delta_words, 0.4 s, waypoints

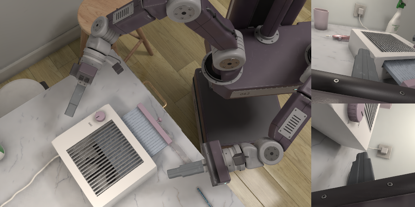R -251 879 367, -39 32 -87, 21 -88 -42, 0. L 42 884 188, -97 14 -20, -21 -2 98, 0. Camera 1733, 0 91 41, 100 0 0

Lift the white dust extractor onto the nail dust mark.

R left 5 down 10 near 3 tipaway 0 L left 6 down 9
